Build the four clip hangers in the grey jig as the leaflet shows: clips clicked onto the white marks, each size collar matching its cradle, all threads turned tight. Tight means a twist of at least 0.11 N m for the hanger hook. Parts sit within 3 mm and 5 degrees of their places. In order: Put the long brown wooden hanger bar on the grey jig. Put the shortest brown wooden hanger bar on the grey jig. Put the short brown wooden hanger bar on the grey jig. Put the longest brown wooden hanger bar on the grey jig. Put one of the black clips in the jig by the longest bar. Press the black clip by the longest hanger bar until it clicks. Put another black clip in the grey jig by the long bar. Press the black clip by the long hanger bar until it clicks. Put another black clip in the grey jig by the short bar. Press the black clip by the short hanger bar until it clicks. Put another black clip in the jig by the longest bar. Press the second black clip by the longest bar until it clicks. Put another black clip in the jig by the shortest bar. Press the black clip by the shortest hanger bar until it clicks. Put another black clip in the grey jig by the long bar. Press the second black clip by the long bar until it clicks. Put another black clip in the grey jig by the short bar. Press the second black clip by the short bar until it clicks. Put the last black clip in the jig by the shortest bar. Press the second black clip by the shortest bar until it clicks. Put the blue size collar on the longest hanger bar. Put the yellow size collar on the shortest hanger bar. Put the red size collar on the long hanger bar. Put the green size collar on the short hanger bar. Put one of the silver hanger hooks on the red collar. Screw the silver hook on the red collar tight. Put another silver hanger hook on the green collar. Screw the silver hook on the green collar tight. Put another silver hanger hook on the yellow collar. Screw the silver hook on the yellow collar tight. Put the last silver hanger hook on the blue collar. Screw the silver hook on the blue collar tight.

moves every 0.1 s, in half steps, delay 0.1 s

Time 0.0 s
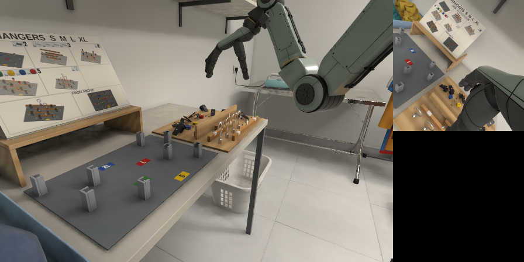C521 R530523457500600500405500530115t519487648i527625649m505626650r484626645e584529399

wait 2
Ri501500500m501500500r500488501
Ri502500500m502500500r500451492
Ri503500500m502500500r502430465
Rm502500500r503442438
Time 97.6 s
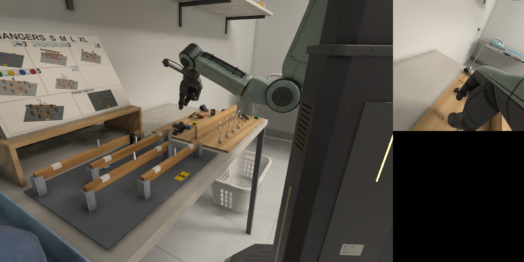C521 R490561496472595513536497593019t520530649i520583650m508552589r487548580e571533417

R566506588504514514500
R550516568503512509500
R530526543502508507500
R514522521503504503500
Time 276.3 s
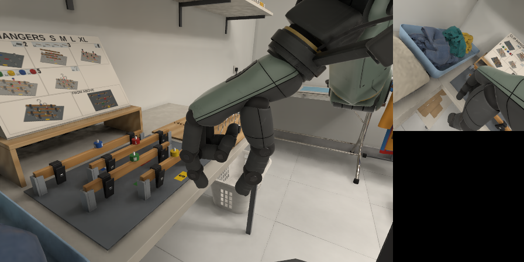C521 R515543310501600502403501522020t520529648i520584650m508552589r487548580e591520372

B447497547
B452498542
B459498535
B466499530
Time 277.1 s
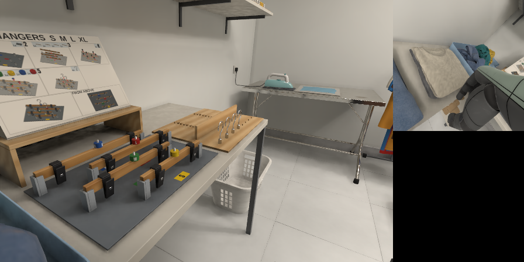C521 R551543269500600502400500502020t520529648i520584650m508552589r487548580e616520343

hold
hold
hold
hold
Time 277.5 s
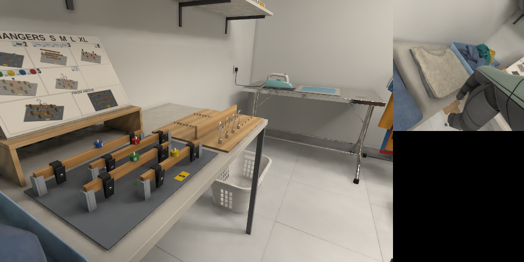C521 R551543270501600502400501502020t520529648i520584650m508552589r487548580e616520343

hold
hold
R495482528500502500500 B500500500
R489464560499508502500
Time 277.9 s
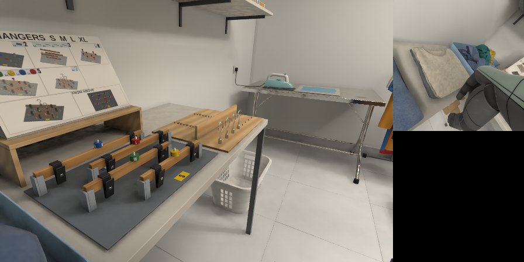C521 R551543270501600502400501502020t520529648i520584650m508552589r487548580e616520343

R475468586496522507500
R458482604493536510500
R450494612491544510500
R445500613490548512500
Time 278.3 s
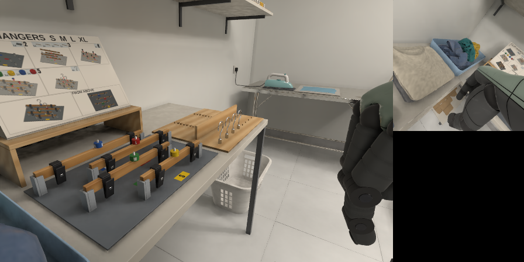C521 R544537290496600497403496522020t520529648i520584650m508552589r487548580e620521351

R447502613489548513500
R453500615491548514500
R462500618492546512500
R468500620494546513500
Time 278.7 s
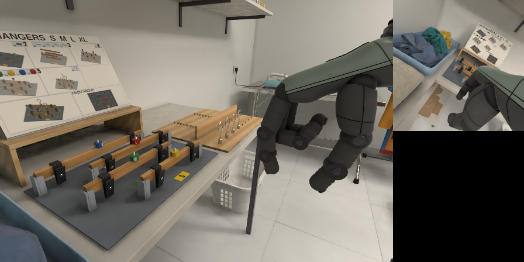C521 R533537315486599492417493555020t520529648i520584650m508552589r487548580e626520357

R474502622496544513500
R480502622496542513500
R486500622498542514500
R492500623498540514500
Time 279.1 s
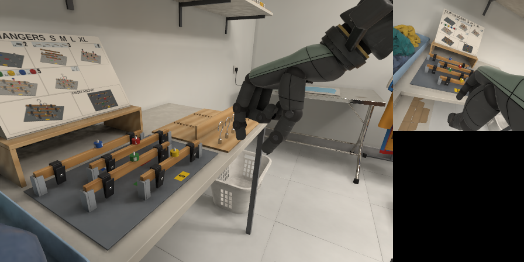C521 R527537342475597493440490579020t520529648i520584650m508552589r487548580e634520359

R492502623498540514500
R492502623498540514500
R493502620498538514500
R496502618497538516500
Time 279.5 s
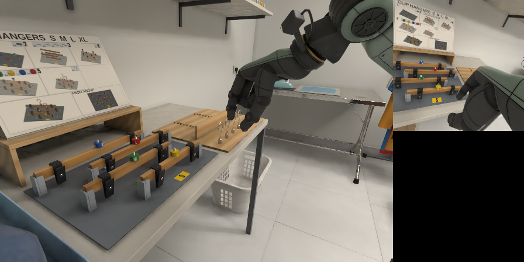C521 R526537369464593498466489593020t520529648i520584650m508552589r487548580e639519356

R502502620497538516500
R507500622498540514500
R514500622498542514500
R518502621499544516500
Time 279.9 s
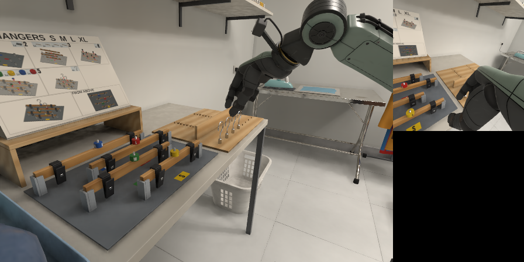C521 R526537396455589505495491599020t520529648i520584650m508552589r487548580e638519351

R525502619499544516500
R532502617501544515500
R536504617503544518500
R539508613501544517500
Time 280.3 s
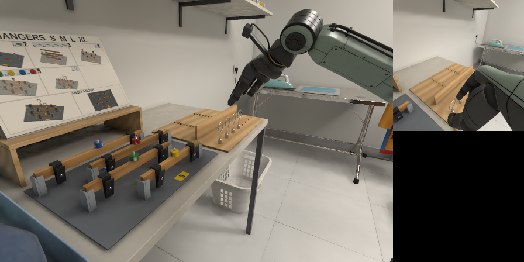C521 R532537422448583519527495596020t520529648i520584650m508552589r487548580e633520348

R534530605501538517500
R524560596501528515500
R514588574501518509500
R505604550
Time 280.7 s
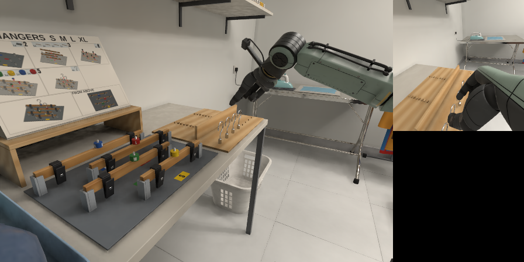C521 R538546445444577531549500587020t520529648i520584650m508552589r487548580e627520349

R500596527
R500574515
R500542506
hold
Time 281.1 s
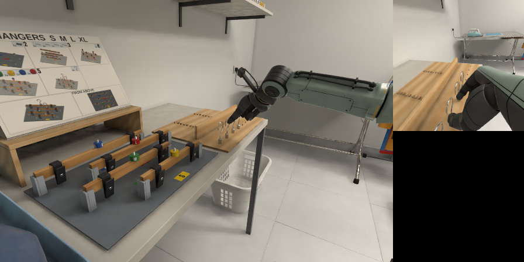C521 R539564450445577533551500586020t520529648i520584650m508552589r487548580e625520350

hold
hold
R501520509500502500500t499502500i500498500
R503540516t500504500i501496500
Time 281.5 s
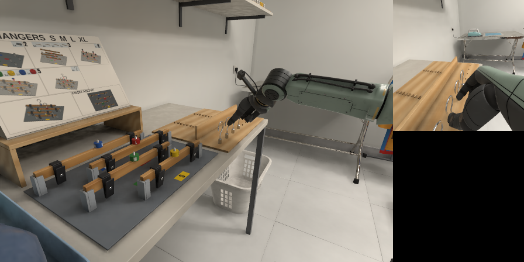C521 R539565451445577533551500586020t520529648i520584650m508552589r487548580e625520350

R499544516
R492540512t500501500i500499500
R489536509t500504499i500496499m500500499r500500499
R487534508t500501500i500498500m499500500r500500501
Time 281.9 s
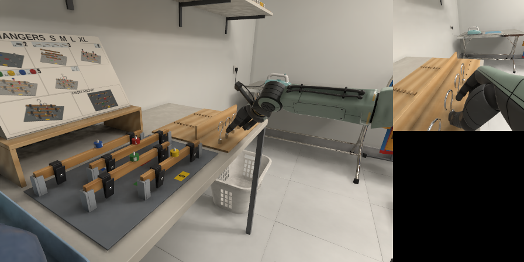C521 R538575454445577533552500586015t520533648i520581650m508552589r487548580e622521352

R487534508t500501500r500500499
R487530506t500504499i500496499m500500498r500500498
R492516504t500498500i500501500m500500501r500501500
Rt500502500i500498500m500500501r500500501
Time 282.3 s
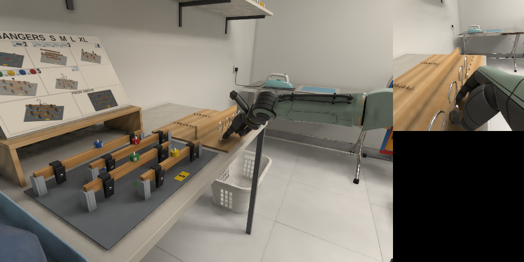C521 R535582456445577534552500586010t520536648i521577649m508552588r487548578e618521355

Rt500504499i500495499m500500498r500500498
Rt500508498i501492498m500500496r500500496
R500502500t499498501i499502501m500500501r500500501
Ri499502502
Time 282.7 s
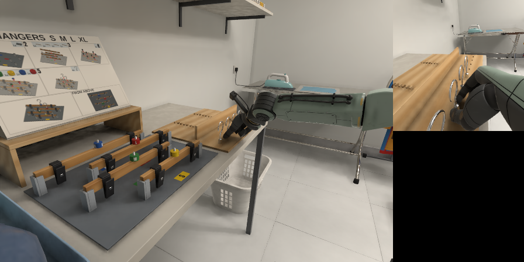C521 R535582456445577533552500586004t520540647i521572648m508552586r487549576e618520355

Rt500494502i500501502
Ri501495500
Rt499496501i501494500
Ri501494500
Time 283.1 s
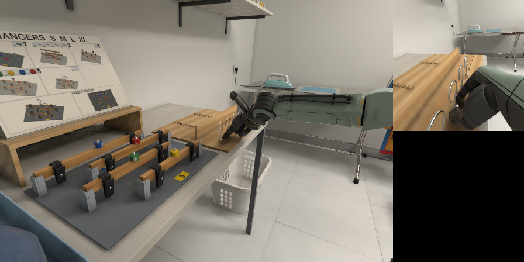C521 R535582456445577533552500586007t521537648i521573650m508552589r487549580e618520355

Ri500495500
Rt499497500i500494500
Ri501494500
Rt499501500i501497499
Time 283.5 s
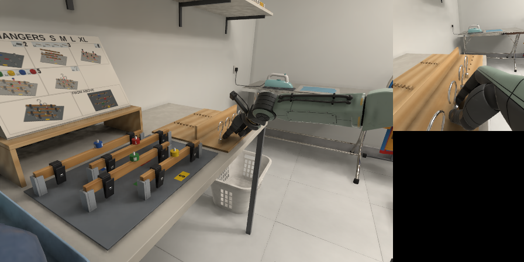C521 R535582456445577533552500586005t521536648i522567651m508552589r487549580e618520355

Rt499506499i501494497m500500499r500500499
Rt500510498i502490496m500500496r500500496
R500498500t500512497i502487495
R500486500m500500496r500500496
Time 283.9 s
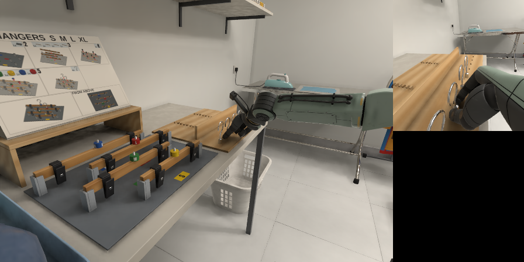C521 R535582456445577533552500586002t521538648i523566650m508552587r487549577e618520355

R500468500498502499500t500509498i501489496m500500496r500500497
R500450500t501506499i501493498m500500496r500500497
R500444500t501505499i501494498m500500496r500501497
R500464500m500500496r500501497
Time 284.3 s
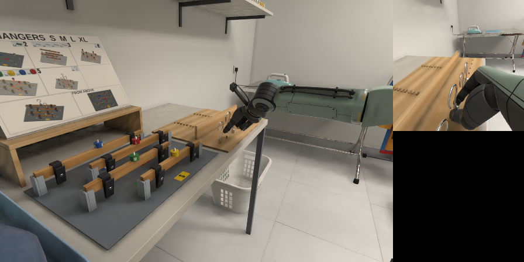C521 R535575456445577533553501585002t520538648i522565650m508552582r487549573e619521355

Ri501495499r500501497
Rm500501498r500501498
hold
R498494499t501505499i500494498m500501500
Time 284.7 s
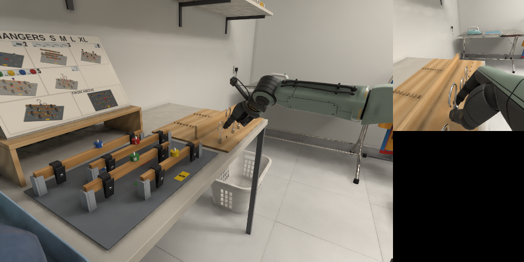C521 R535571456446577533552501585003t520537648i522566651m508553578r487550570e619521354

R493468496
R484440491
R470416482501496498500
R457406476499490496500t501507498
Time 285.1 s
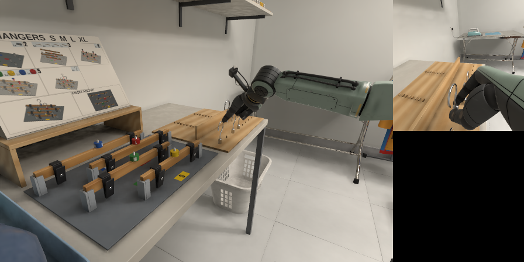C521 R534564455445577533553500585004t520537649i522565650m508554578r487551569e619521355

R438416465497480491500t501509498i501492497m500500499r500501499
R419436457494470487500t501510498i501491497m500500498
R407462449492460487500t502510497i502490496r500501499
R399484447492452487500t502512497i502489496r500500499
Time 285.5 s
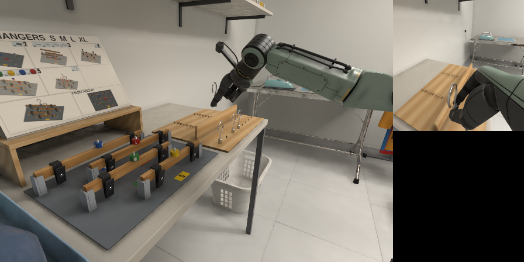C521 R518545446447582522537499593003t520538649i522565650m508554577r487551569e613520358

R398494444490448491500i502488496
R398498444490446493500
R398498444489446496500
R396500444487446500500
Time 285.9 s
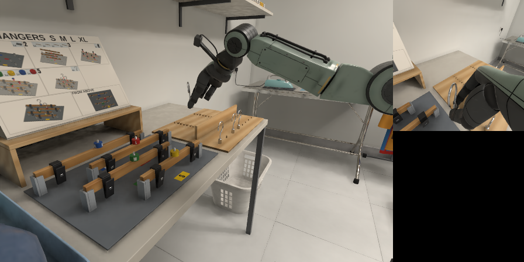C521 R496545432450586496499505600002t520538648i522565650m508554576r487551568e603518363

R396500446488448505500
R397500446487448508500
R400504445488450511500
R404512446488456513500
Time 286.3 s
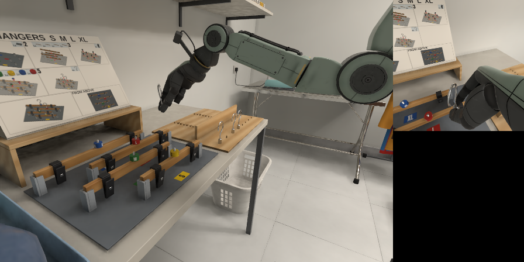C521 R473545419454583469461513591002t520538648i522565650m508554576r487551568e590514369

R418536455491472510500
R438558465496488505500
R467564479
R490554493
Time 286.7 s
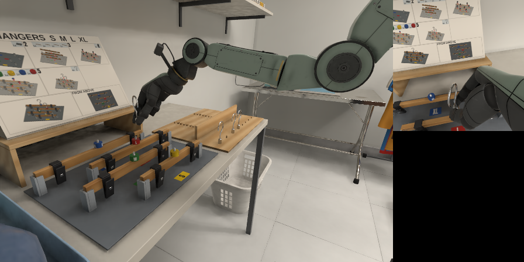C521 R457554409457579457444515582002t520538648i522565650m508554576r487551568e580509373

R500532500
R502512501
R502502501t502510497i502490496
Rt501506498i501494498
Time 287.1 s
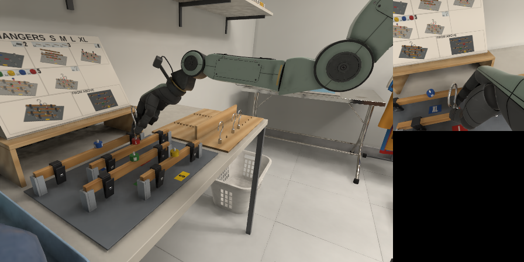C521 R457560409457579457445514582002t520538648i522565650m508554576r487551568e579509373

Rt501505499i501496499
R500502500m500500501r500500501
R499504502501502503500i501495498m500500502
R497504501r500499502
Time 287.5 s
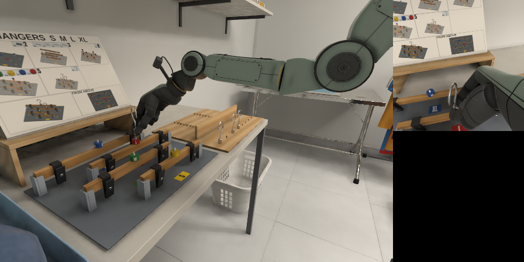C521 R457560409456579457445514582003t520538649i522566651m508554577r487551568e579509373

R498504499
R500504500501500503500
R500504500501502503500
R500504500
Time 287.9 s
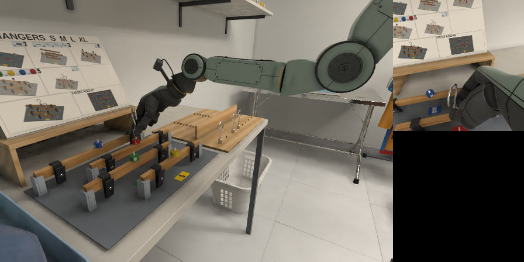C521 R456561409455579458445512583003t520538649i523566650m508554578r487550570e580510373

R500504500501500503500
R500506500
R500508500
R499508502
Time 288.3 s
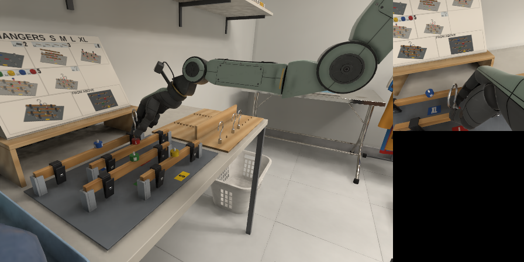C521 R456562409454579459446511583003t521538649i523566650m508554578r487550570e580510372

R499508502
hold
hold
hold
hold
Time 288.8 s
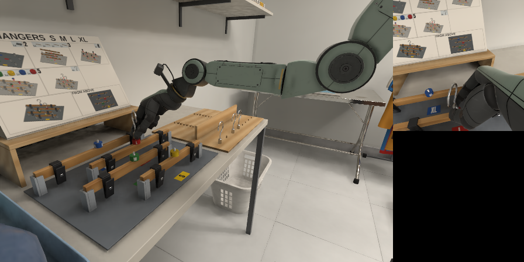C521 R456563410453578459446511583003t521537649i523566650m508554578r487550570e580510373

hold
R499502502498502499500
R501502503
R503502503
R506502500t500507498
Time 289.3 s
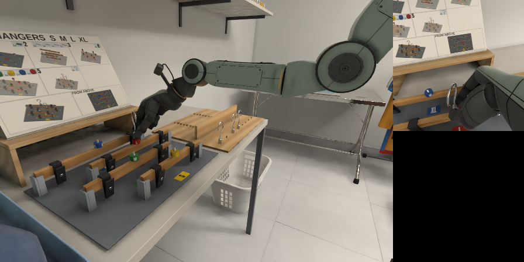C521 R456563410453578459446512583003t521537649i523566650m508554578r487550570e580510373

Rt500508498i500494498r500501499
R505500497t500509498i500492498m500500499
R501500496t500510497i501491497m500500498r500501498
R499502497t501512497i502490497
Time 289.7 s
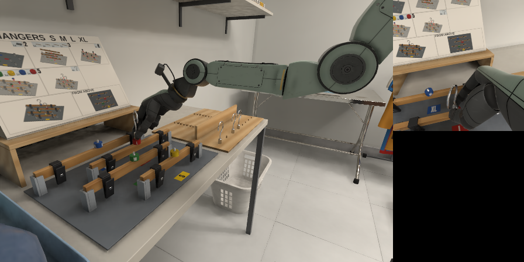C521 R457563409453578459446512583003t521538649i522566650m508554578r487551569e580510372

R497502497t501513496i502488496
R496502499
R496502499
R496502501
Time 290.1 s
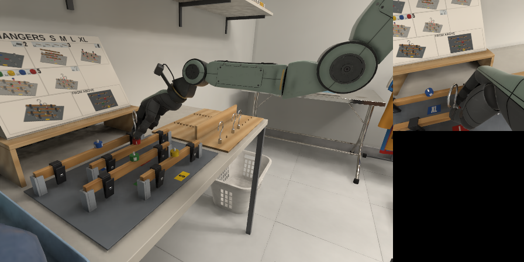C521 R456563409453578459446512584002t521539648i522566650m508554576r487552568e580510372

R497502503
R499502504
R501502503
R504500501
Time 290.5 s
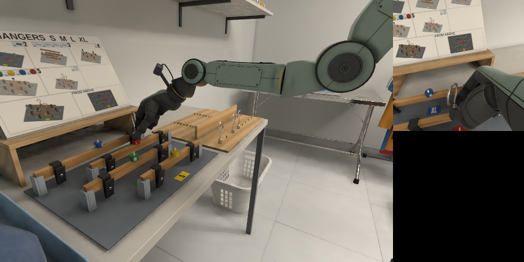C521 R456563409453578459446512583002t521538648i522565650m508554576r487552568e579509373

R504500499
R503502499
hold
hold
R502504501500498500500
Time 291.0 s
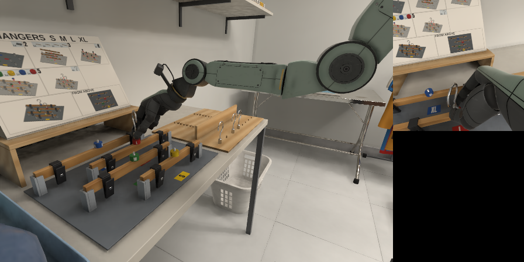C521 R456563409453578459446512584002t521538648i522566650m508554576r487552568e580510372

R502506501
R502508501
R502508501
R502508501
hold
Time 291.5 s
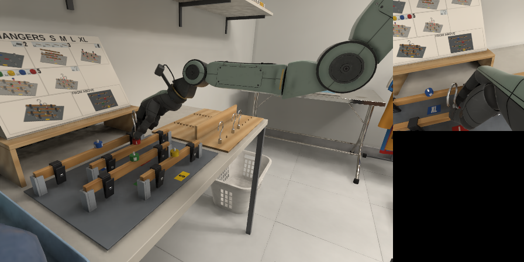C521 R456564409453578459446511583002t522538648i522565650m508554576r487552568e580510373

R502504501
R502500501
R502496501
R500494500
R500494500
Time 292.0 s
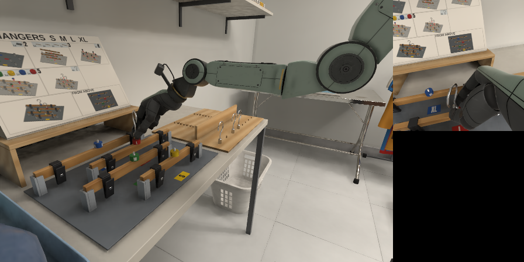C521 R456563409454578458446512583002t521538648i522565650m508554576r487552568e580510373

hold
Rt500508498i501492497m500500499
Rt500505499i501495498
Rm500500501r500500501
R499488502m500500502r500499501
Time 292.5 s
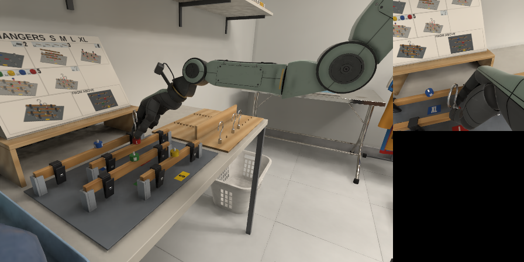C521 R456563409454578459446512583003t520538648i522566650m508554576r487552568e580510372

R499480502m500500502r500499502
hold
R500496500
R500498500
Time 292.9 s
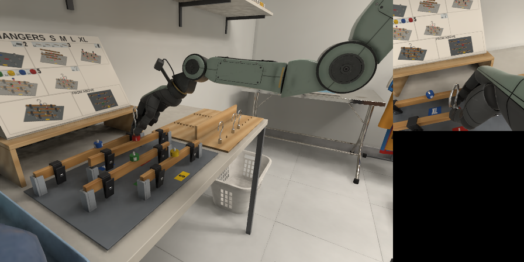C521 R456560410454578459446512583003t520538649i522566650m508554578r487551570e580510373

hold
hold
hold
R500500500503498499500
hold
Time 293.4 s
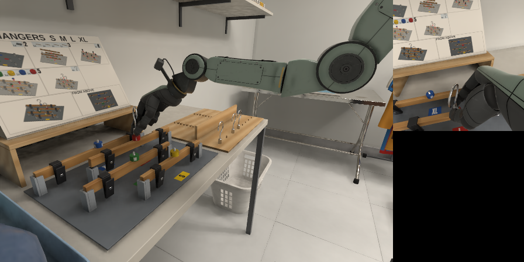C521 R456560410454578459446512583003t520538649i522566650m508554578r487551570e580510373

R500500500501498498500
R500500500
R500500500500498500500
R500500500500496500500
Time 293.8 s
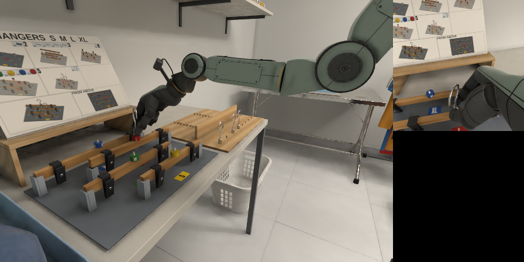C521 R456560409455579459444512582003t520538649i522566650m508554578r487551570e579509373

hold
R500500500501498498500
R500500500501498498500
R500500500501498498500
